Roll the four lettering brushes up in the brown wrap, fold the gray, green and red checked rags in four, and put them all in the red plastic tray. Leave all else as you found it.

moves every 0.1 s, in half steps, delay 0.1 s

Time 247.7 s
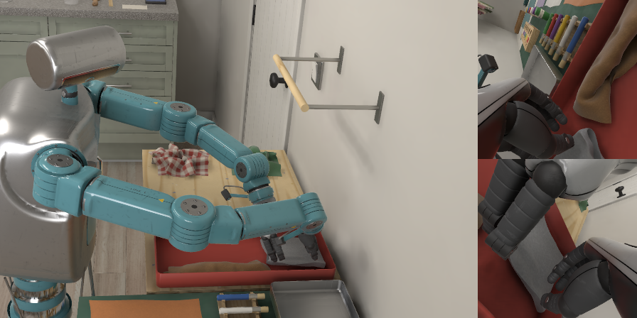C527 R563740595537593505485500599016t515531624i521562625m504563625e487690539 L539740591537593505485500599016t515469624i521438626m504438625e471689664

R489460505 L489460505
R488460507 L489460505
R489462505 L488460507
R489466505 L489464505502500501500
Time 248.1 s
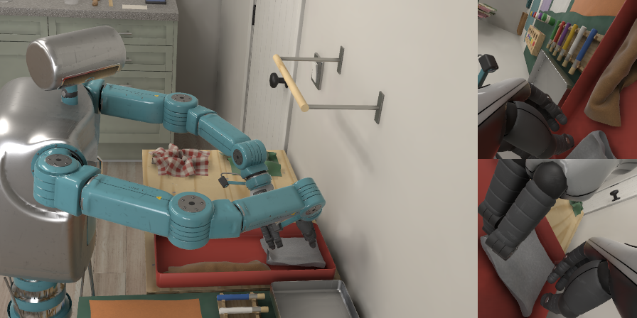C527 R560731596537593505485500599016t515531624i521562625m504563625e487686536 L536731592537593505485500599016t515469624i521438626m504438625e472684669

R489470505e498480492 L492470504e501474510
R493478503e497482493 L493476503
R496484502 L496484502
R496492502 L499492502
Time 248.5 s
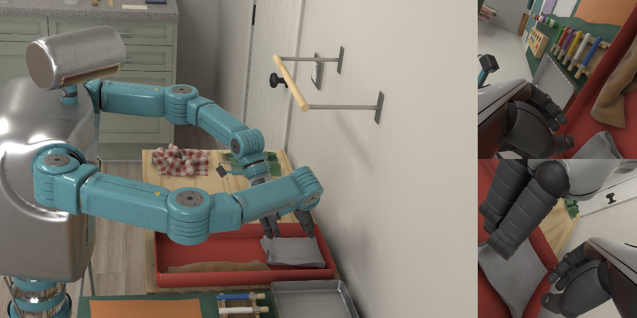C527 R558726596537593505485500599016t515531624i521562625m504563625e486683535 L535726593537593506485500599016t515469624i521438626m504438625e472680670

hold
L500500500
hold
B500501500
B500508500
B500521500
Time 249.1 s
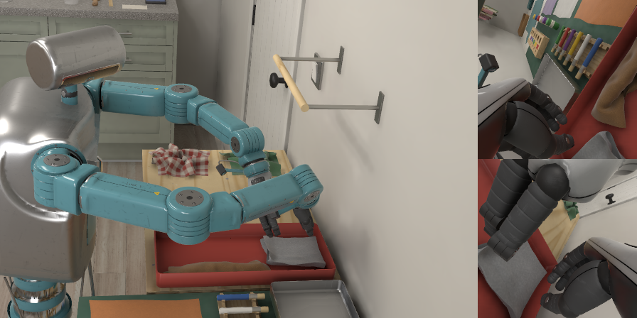C527 R558726597537593506485500599016t515531624i521562625m504563625e486683536 L535726593537593506485499599016t515469624i521438626m504437625e472679672

R499500504500500500500 B500535499
B500547499
B500554499
B500557500
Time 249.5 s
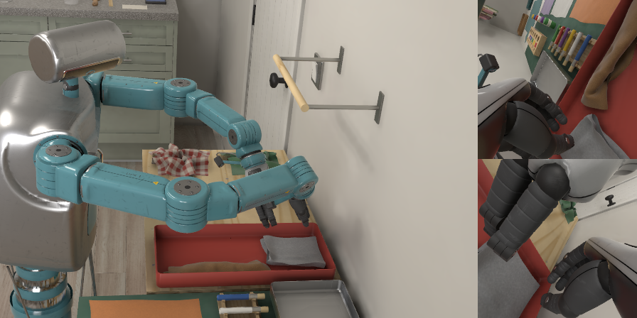C527 R556726613537593506485500599016t515531624i521562625m504563625e483683555 L532726610537593506485499599016t515469624i521438626m504437625e470679691

B500555500
B500548499
B500538499
B500526499
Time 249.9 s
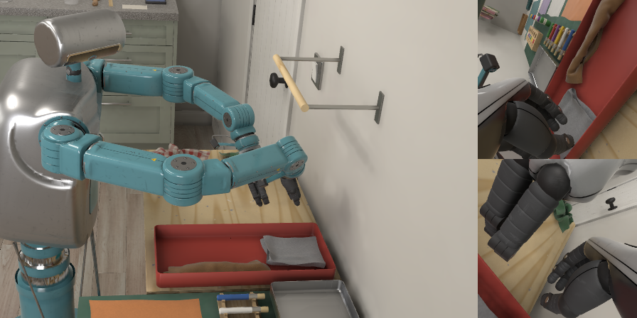C527 R552726637537593505486500599016t515531624i521562625m504563625e480683576 L529725633537593506486500599016t515469624i521438626m504437625e466680712

B500512500
hold
hold
R501500498
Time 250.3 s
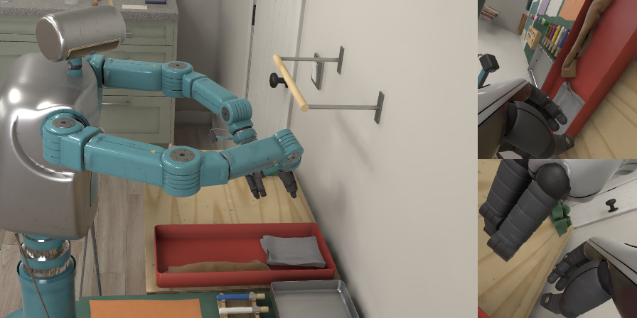C527 R552726641537593505486500599016t515531624i521562625m504563625e479683579 L528726637537593506486500599016t515469624i521438626m504437625e466680715

hold
hold
hold
R499500502502502501500t500498500i500502500m500502500 L497500508500498500500t500501500i500499500m500499500
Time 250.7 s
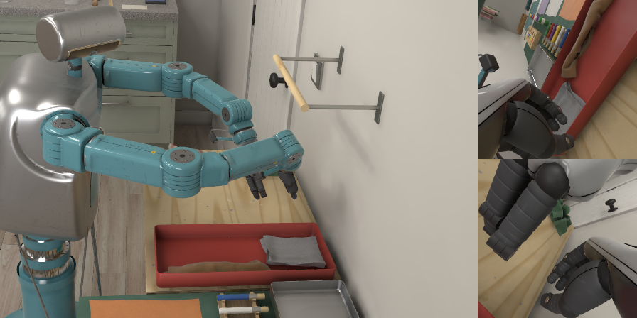C527 R552726641537593506486500599016t515531624i521562625m504563625e480683579 L528726637537593506486500599016t515469624i521438626m504437625e466680715

R497498505501504503500t500493500i500507500m500507500 L494500516499496502500t500507500i500493500m500493500
R497498508501506503500 L493498522498496503500
R496498509502508504500 L490498525498496503500
R494498513503510507500 L488498533498494503500
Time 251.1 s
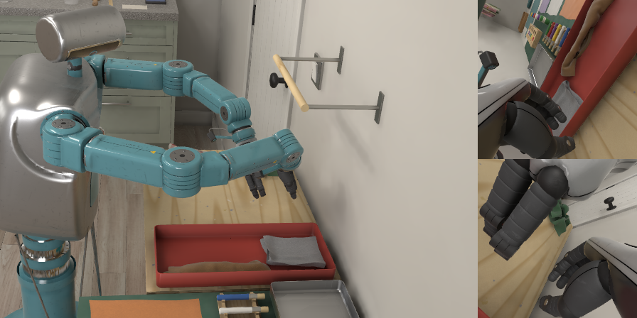C527 R551726642536593505489499599028t515526624i521568625m504569625e479682579 L527725641535593506483500599028t515474624i521432626m504432625e466679721

R494498513503510507500 L484498538497492505500
R492498516503512507500 L484498542497490505500
R492498516502514508500 L482498545497490505500
R491496518503514509500 L479498553496490507500e491490559
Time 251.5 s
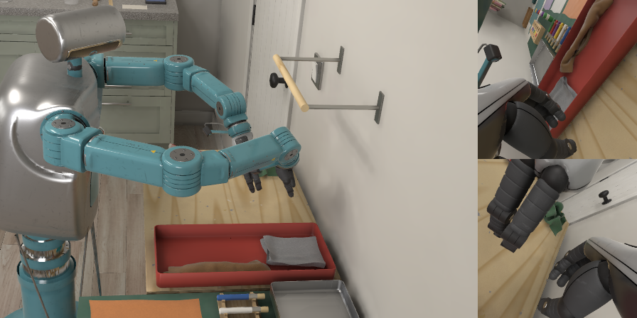C527 R549725645531595504498497600030t515525624i521569625m504569626e480682579 L523725649532594506477502597030t515476624i521431626m504431625e466678732

R488496521505516511500 L477498559496488507500
R487496523504518512500 L476498564494486508500
R487496527504520512500 L474498567494486508500
R483498537502520511500 L473498573494486508500
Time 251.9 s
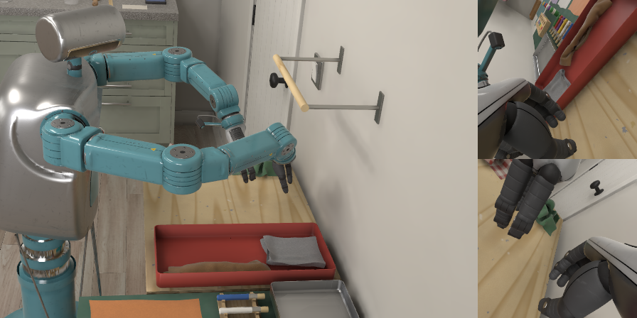C527 R547724649523597503511494599030t515525624i521569625m504569626e480680580 L518725662527596504468505594030t515476624i521431626m504431625e462677747

R479500546502522511500 L471498575494484508500e471496572
R476502554502522511500e505480518 L474498574494482508500e468492565
R474502557502522508500 L480498573496478509500e467496560
R474502557502522508500 L486500570496474509500e467498553
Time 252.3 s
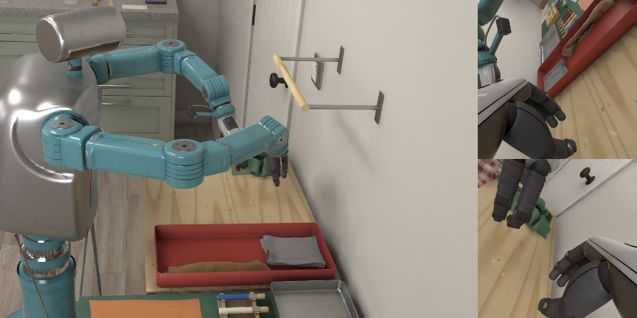C527 R542725660516599501528494596030t515525624i521569625m504569626e481676584 L512724678522598503455507589030t515476624i521431626m504431625e455676762

R473504559502520508500 L490504568496472509500e466496547
R474504560501520510500 L494504566494470508500
R473504559501522510500 L493504565494468508500
R474504557502522508500 L493506568496468509500
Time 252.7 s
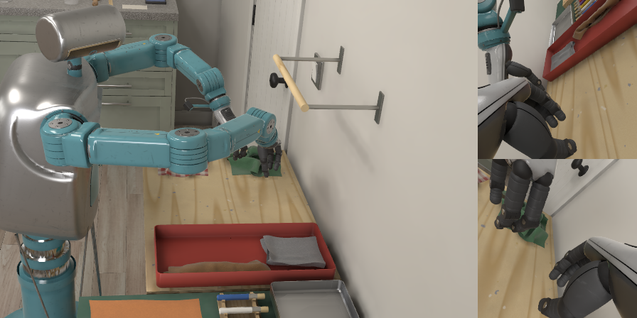C527 R536725673509600500543496590030t515525624i521569625m504569626e482673592 L510725693515599503437507577030t515476624i521431626m504431625e448676772

R474504557502522508500 L495504569497468508500
R473504559502522508500 L493502568497470508500
R474504560502522508500 L491502567497470508500
R475506558501520506500 L493504568497468508500
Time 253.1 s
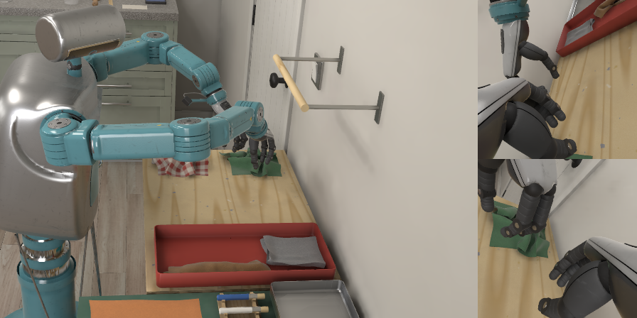C527 R530726685503600500557499582030t515525624i521569625m504569626e483670602 L508725708508600503420504560030t515476624i521431626m504431625e440677780

R475510558501520503500e498486554 L494504566496468507500e465496527
R477510559501520503500e494488556 L496504567496468507500
R477510559502520501500e493494558 L496506570496470507500
R478510558500518500500e490496558 L500508568497470505500
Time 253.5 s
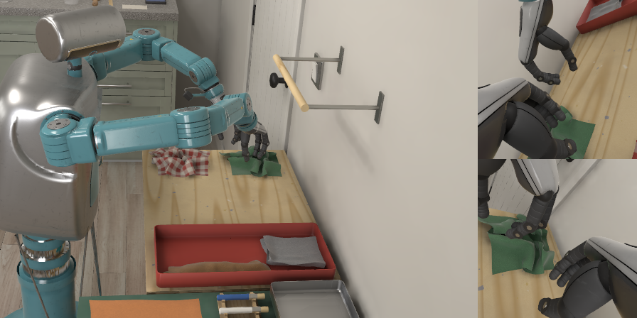C527 R524728698499600500569500572030t515525624i521569625m504569626e482668615 L507726722502600501408502539030t515476624i521431626m504431625e432677786

R478512555500516500500 L504514565499470504500
R481514550500516500500e490514551 L508516560502472501500
R484514545501514498500e491524542 L509516554500474500500
R487518534501510498500e495534533 L508520546500478500500
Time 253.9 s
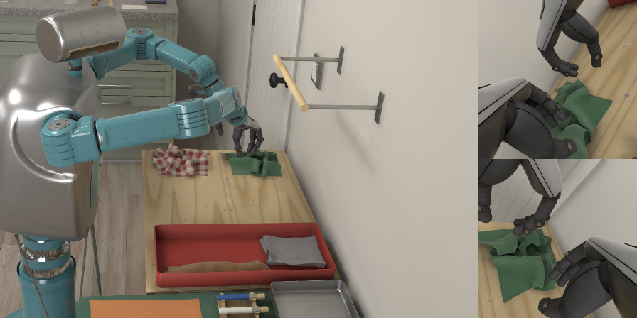C527 R520731709499600500578500563030t515525624i521569625m504569626e479671626 L508729736500600500402500518030t515476624i521431626m504431625e428678789

R490524525498506499500e495536525 L505524535500484500500
R496528517500504500500e498536518 L504528522503490499500
R499528512e499538509 L504530515501494498500
R500526507e498534506 L503532507500498500500
